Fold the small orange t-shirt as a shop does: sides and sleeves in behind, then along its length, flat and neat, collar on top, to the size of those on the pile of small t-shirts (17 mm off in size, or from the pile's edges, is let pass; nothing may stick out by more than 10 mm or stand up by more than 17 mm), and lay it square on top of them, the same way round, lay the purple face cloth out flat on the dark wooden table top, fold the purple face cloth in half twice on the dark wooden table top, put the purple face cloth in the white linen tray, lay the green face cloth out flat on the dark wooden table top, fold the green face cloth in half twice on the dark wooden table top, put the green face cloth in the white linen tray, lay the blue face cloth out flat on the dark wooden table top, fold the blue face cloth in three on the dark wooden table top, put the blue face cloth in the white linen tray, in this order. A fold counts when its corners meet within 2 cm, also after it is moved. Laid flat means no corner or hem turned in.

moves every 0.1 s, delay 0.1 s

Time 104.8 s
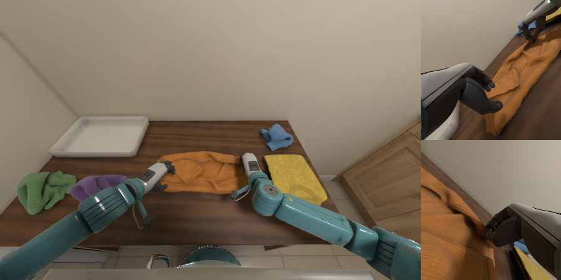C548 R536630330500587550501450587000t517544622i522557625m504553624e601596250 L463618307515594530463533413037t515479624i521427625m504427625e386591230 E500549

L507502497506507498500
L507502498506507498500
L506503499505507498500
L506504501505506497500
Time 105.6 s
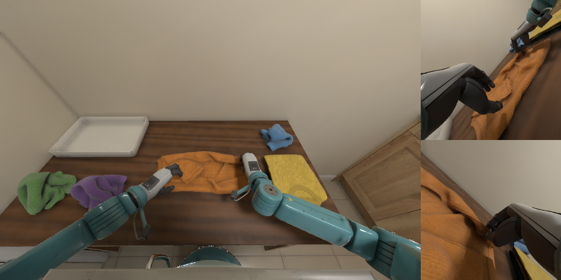C548 R536630330500587550501450587000t517544622i522557625m504553624e601596250 L468621307527588540452548427037t515479624i521427625m504427625e385590227 E500549

L504513509505504496500
L504512508505504497500
L503510507504503498500
L501506505502502498500
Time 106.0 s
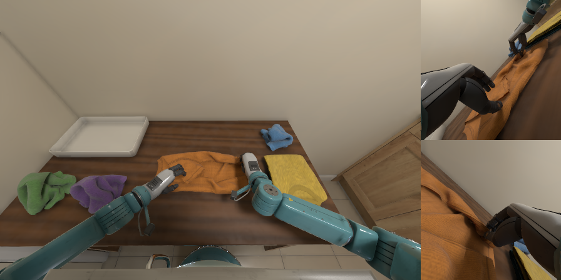C548 R536630330500587550501450587000t517544622i522557625m504553624e601596250 L471627311535583544449556435037t515479624i521427625m504427625e387592227 E500549

L500503502
hold
hold
L502500500
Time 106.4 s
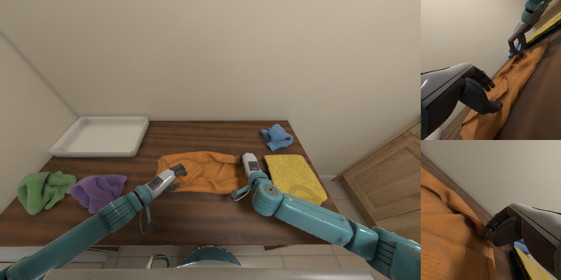C548 R536630330500587550501450587000t517544622i522557625m504553624e601596250 L471628312536582545449558436037t515479624i521427625m504427625e387592228 E500549

L503500501
L505500501
L506499501
L506499501
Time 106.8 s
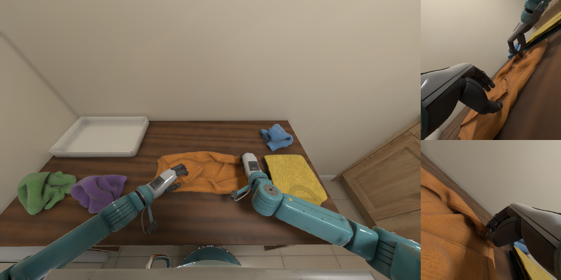C548 R536630330500587550501450587000t517544622i522557625m504553624e601596250 L473628312536582545449558436037t515479624i521427625m504427625e389593228 E500549

L506499501
L505501501
L505502501
L503503501
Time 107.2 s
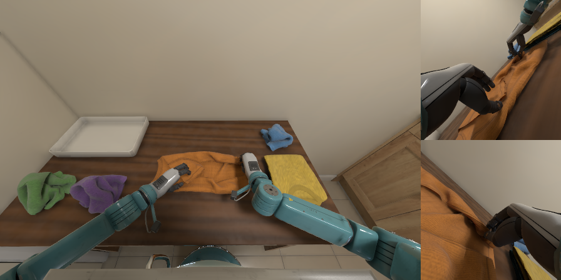C548 R536630330500587550501450587000t517544622i522557625m504553624e601596250 L475628313536582545449558436037t515479624i521427625m504427625e390595229 E500549

L502504502
L503503503
L504501504
L504501505
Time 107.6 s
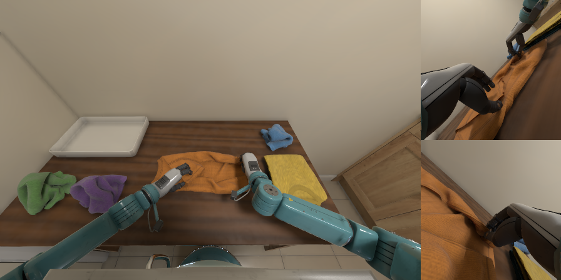C548 R536630330500587550501450587000t517544622i522557625m504553624e601596250 L476629314536582545449558436037t515479624i521427625m504427625e392596230 E500549

L503501505
L503500504
L503500504
hold
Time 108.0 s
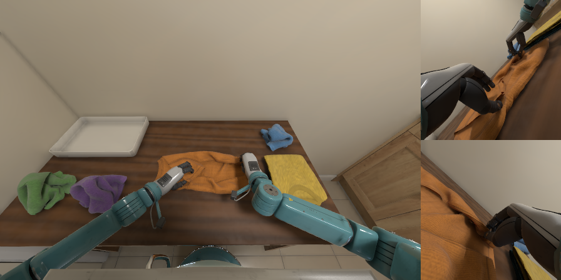C548 R536630330500587550501450587000t517544622i522557625m504553624e601596250 L477629316536582545449557436036t515479624i521427625m504427625e393597232 E500549

hold
hold
hold
hold
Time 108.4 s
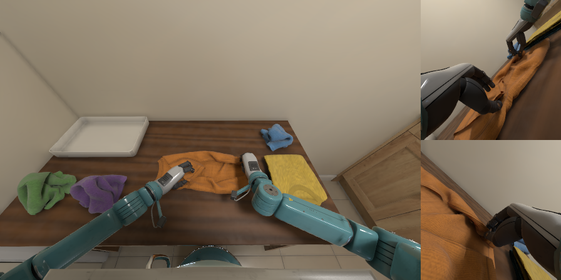C548 R536630330500587550501450587000t517544622i522557625m504553624e601596250 L478629316536582545449558436036t515478624i521427625m504427625e393597232 E500549

L501501501497500504500t500499500i500501500m500501500
L502502502493501507500t500496500i500502500
L502503502490501508500t501484497i500509498m500505499e492490529
L501503502489500508500t500497500i500503500m500504500
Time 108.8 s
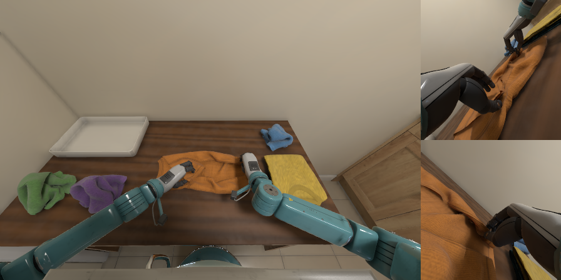C548 R536630330500587550501450587000t517544622i522557625m504553624e601596250 L478630316530588537445548432028t515473624i521431625m504429625e391595239 E500549

L501502501488500509500t500495499i500503500m500502500
L501502501488500509500t501488496i500509498m500505499
L501502502489500509500t500502500i500499500m500500501
L502502503489500508500t499508502i500497501m500500501
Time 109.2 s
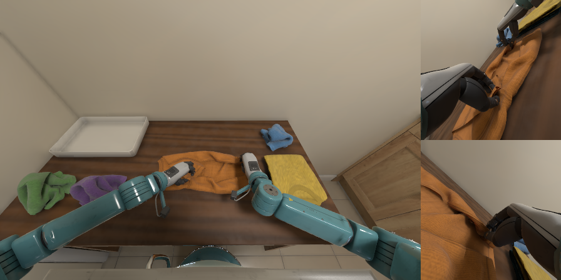C548 R536630330500587550501450587000t517544622i522557625m504553624e601596250 L478631316518596522440529425013t516464621i521438624m504434624e392592250 E500549

L502501502492500506500
L500500500496500503500t500503502i500500501m500502500
Lt501496499i500502499
L498501498501500499500t502483495i500510497m500507498
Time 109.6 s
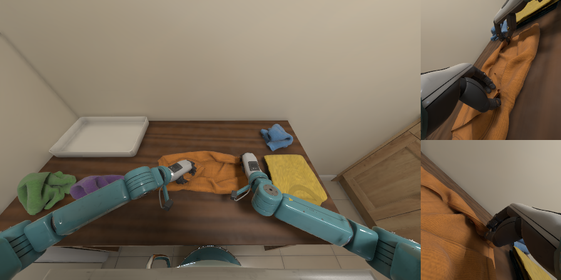C548 R536630330500587550501450587000t517544622i522557625m504553624e601596250 L478631316512598515439519423022t515471624i521434625m504434625e393592255 E500549

L498501498503500498500t503472489i500518494m500510496
L498500497504500497500t503470487i499520493m500511496
L498500497505500496500i499515494m500509497
L498500497506500496500t503479489i499517493
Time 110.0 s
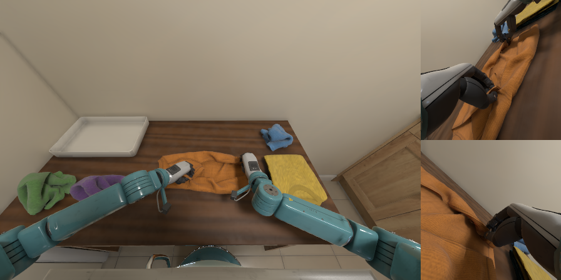C548 R536630330500587550501450587000t517544622i522557625m504553624e601596250 L477632315516597520440526425000t516455620i520441623m504443622e391592251 E500549

L498500497507500495500t503478488i500519492m501507497
L497500497507500494500t503477488i500520492m501507497
L497501496508500493500i499521492m501508498
L497501497509500493500t502476487i497521491m500508497
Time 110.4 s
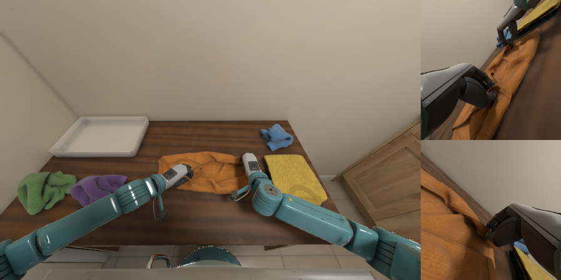C548 R536630330500587550501450587000t517544622i522557625m504553624e601596250 L476631314524592530442538428000t518455620i523442624m505446622e389592243 E500549

L498501497507500495500t502475486i496521490m500508497
L498501497505500497500t502474486i496522490
Lt502474486i492519491m500507497
Li494520491
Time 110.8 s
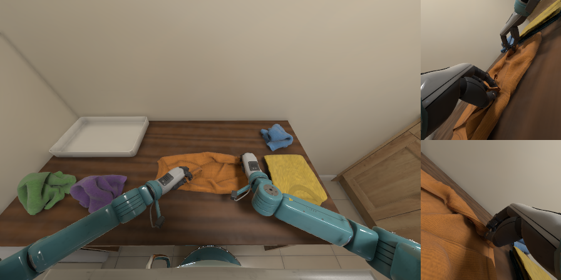C548 R536630330500587550501450587000t517544622i522557625m504553624e601596250 L476632313529588537444547431000t515453620i523443624m504447623e389593237 E500549

Li496522489m501509496
Lt505474485
Lt505474486i498523489
hold
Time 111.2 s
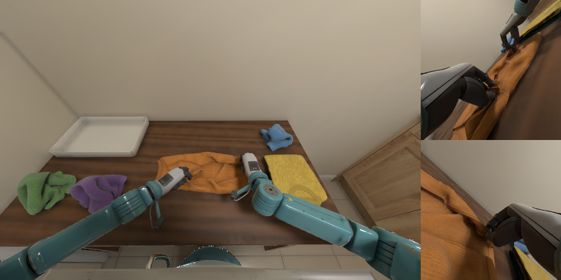C548 R536630330500587550501450587000t517544622i522557625m504553624e601596250 L476632313529588537444547431000t516453621i524443625m504446624e389593237 E500549

Lt504474485
Lt504474485i496524489m501510495
Lm501511495
R500499501499500500500 L500497501
R501497502498500500500 L498492502498500501500t505473484i498525488
R501495503496500500500 L497487504497500502500
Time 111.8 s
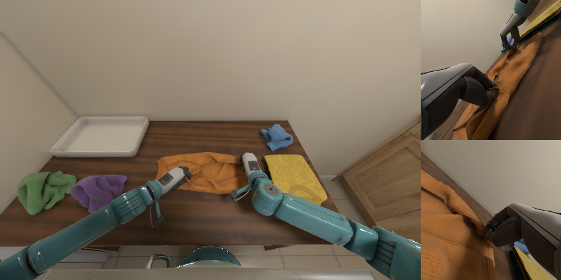C548 R536629331500587549501451587000t517544622i522557625m504553624e601596250 L476631314529589536444546431000t515453621i521443626m504447624e389593238 E500549

R502494505494500500500 L496481507495500503500
R502492506493500500500 L495479509494499502500
R502493507492500499500 L494478510493498500500
R502493508492500499500 L494480512493496497500
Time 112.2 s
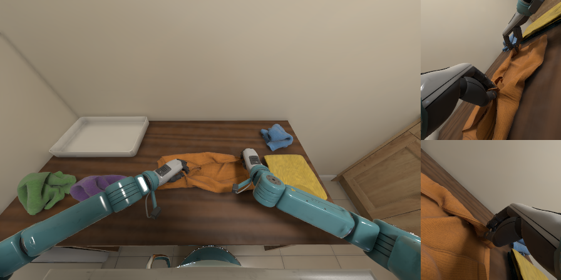C548 R537627333500592540501460592000t517544622i522557625m504553624e601594255 L473622317526592529444539426000t515453621i521443626m505446624e386588246 E500549

R502494508492500500500 L494481515493494495500
R502494508492500500500 L494482518493493493500
R502494508493500500500 L494483519493492493500
R502495509493500500500 L494484521493492492500e500494514
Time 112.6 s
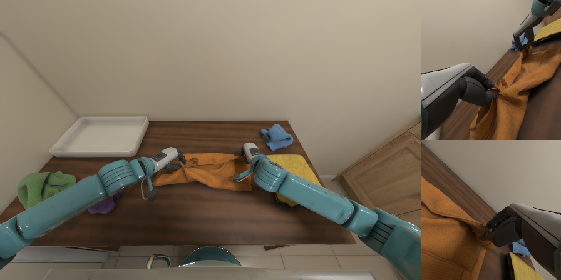C548 R538625335501595531501469595000t517544622i522557625m504553624e601592259 L471616323530593523453535419000t515453621i521443626m505447624e385586251 E500549

R502496509492500500500 L495485521493492492500
R502495510492500500500 L495487522492492493500
R502495510491500500500 L495488522491493494500
R502496510491500500500 L495488522490494494500
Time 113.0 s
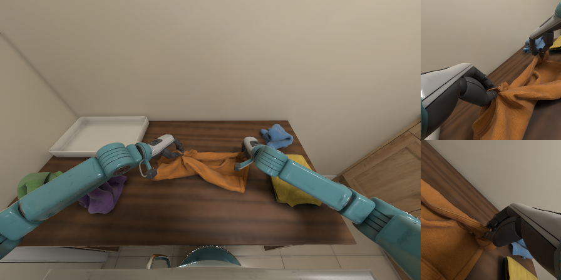C548 R539622339500598518501482598000t517544622i522557625m504553624e600589266 L469609332538591515468528410000t516453621i521443626m505447624e386583258 E500549

R502497511491500500500 L495488523489494495500t504472484
R501497511491500500500 L496489524489494495500
R501497511491500500500 L497491525489494495500m500511494
R501498511491500500500 L497494525490496495500
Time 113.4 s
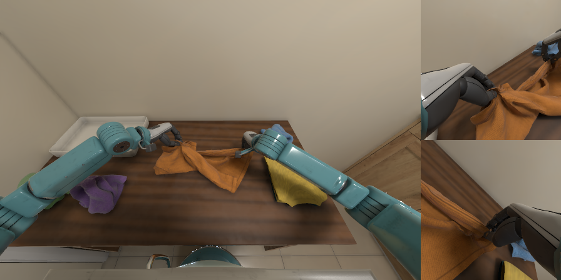C548 R539621343500600505501495600000t517544622i522557625m504553624e597586272 L468604342544590504477515404000t515453621i521442626m504447624e390581267 E500549

R501499512491500500500 L498497525491498497500i498526487
R500501513492500500500 L499500525491499499500
R500502513492500500500e490491515 L500502525491501500500
R500503512492501500500 L500503523492501500500
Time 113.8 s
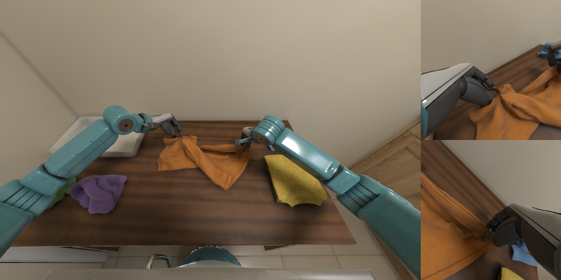C548 R540622347500600494501506600000t517544622i522557625m504553624e594584276 L468604351547588494479504402000t516452621i523444625m503447624e394579273 E500549

R500502509494500500500 L500503518494501500500
R500502505497500500500 L500502511497501500500
R500500502499500500500 L500501505
hold
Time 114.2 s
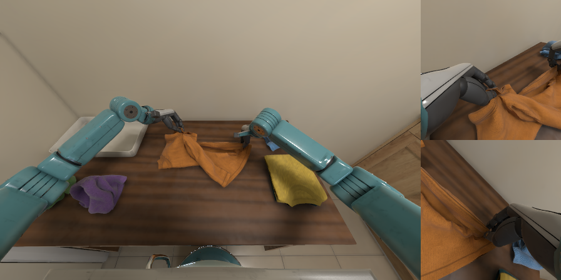C548 R540622350500599486501514599000t517544622i522557625m504553624e590582281 L468605357547587486477497403000t514452621i523445625m503446624e400577281 E500549

Li496523488
Lm502512494
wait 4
R500500499 L500499495501500500500
R500500497501500500500 L500498489503499500500
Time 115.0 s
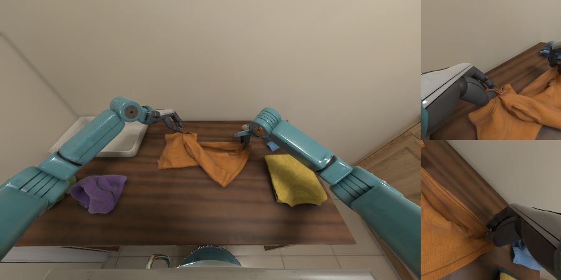C548 R540622350500599486501514599000t517544622i522557625m504553624e591582281 L468605357547587486477497403000t513452621i522446625m502446624e400577280 E500549

R500499495503500500500 L499498482505498501500
R500499494504500500500 L499498477507498501500
R500499494504500500500 L500499475508499500500
R500499494504500500500 L501500475509500501500
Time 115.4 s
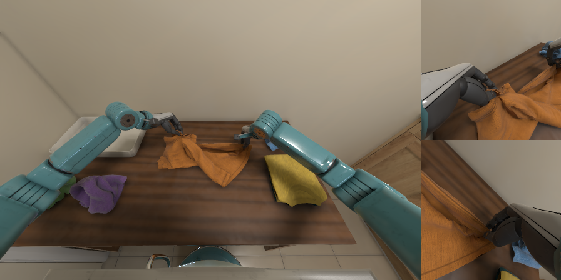C548 R540622349500599490501510599000t517544622i522557625m504553624e592583279 L468604351546588493479504402000t513452621i522446625m502446624e395579275 E500549

R501499495503500500500 L501502476509502503500e485501480
R500500495503500500500 L502504476509504504500
R500500496503500500500 L502506476510505504500
R500500496502500500500 L503508476510505505500
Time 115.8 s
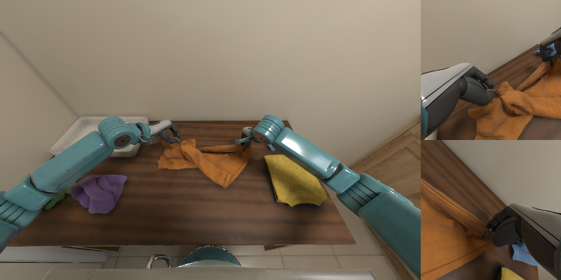C548 R540622346500600496501504600000t517544622i522557625m504553624e594584276 L468605340543590506476517405000t513452621i522446625m502446624e388581264 E500549

R500499497502500500500 L503510477510505505500
R500500497503500500500 L504511477509506505500
R500500496503500500500 L504511478509507506500
R500500496503500500500 L503511479508507507500
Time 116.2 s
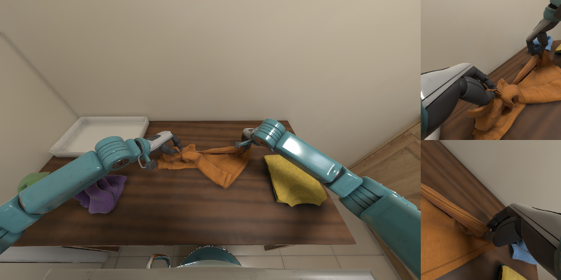C548 R540622345500600499501501600000t517544622i522557625m504553624e596585274 L469609330537591515467529410000t513451621i522446625m502446624e385583256 E500549

R500500497503500500500 L503513480508508507500
R500501496503500500500 L503514480507508507500
R500501496503500500500 L503516480507508508500
R500501496504500500500 L503516481507508508500
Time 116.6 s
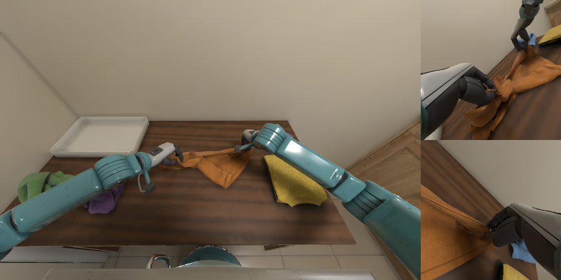C548 R540622344500600504501496600000t517544622i522557625m504553624e597586272 L470615322530593522454535418000t513451621i522446625m502446624e383583251 E500549

R500501496504500500500 L503517482507507507500
R500501495504500500500 L503516483508506505500
R500502494505500500500 L503517483507504501500
R501503493506500500500 L503518483506502497500
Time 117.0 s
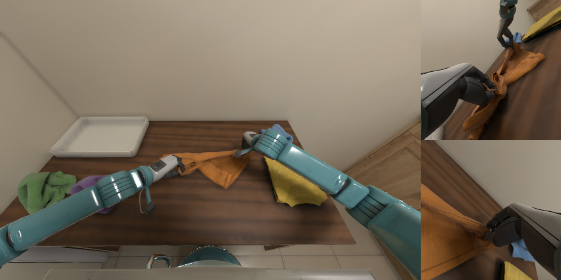C548 R540622342500600509501491600000t517544622i522557625m504553624e598587270 L471621316524592529444538426000t513451621i522446625m502446624e383585246 E500549

R500503493506500500500 L503515487505500496500
R500501495504500500500 L502511491504500497500
R500501497502500500500 L501506495
L500503498501500500500
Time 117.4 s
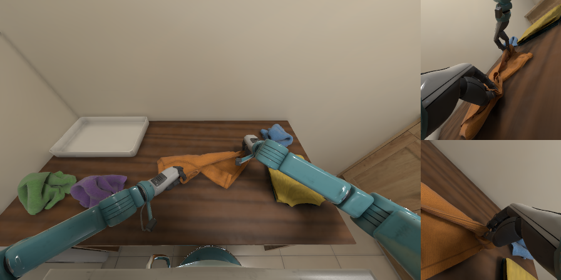C548 R540623340500599517501483599000t517544622i522557625m504553624e600589266 L472627310529589536445546431000t513451621i522446625m502446624e384589236 E500549

hold
hold
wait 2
Lt506478488i497519490m503510495
Lt504496497i498505496m502500498
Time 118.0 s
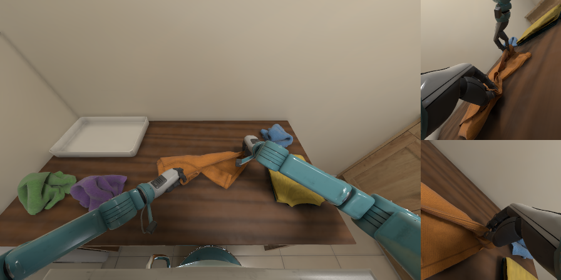C548 R540623340500599517501483599000t517544622i522557625m504553624e600589266 L472628310529589536445547431000t513451621i523446625m502446625e384589235 E500549

Lt502517503i499490500m501488500
Lt502525504i499484501m501485501
Lt503527504i499484501m501487501
Lt501514502i499491501m501494501
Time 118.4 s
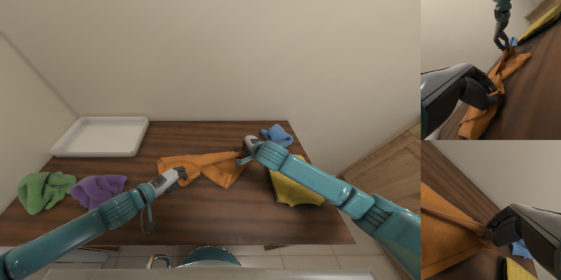C548 R540623340500599517501483599000t517544622i522557625m504553624e600589266 L472628310529589536445546431026t515473624i522432625m504431625e384589235 E500549

Lt500504500i500498500m500499500
Li500501500
hold
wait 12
R500499503497500500500 L497495498
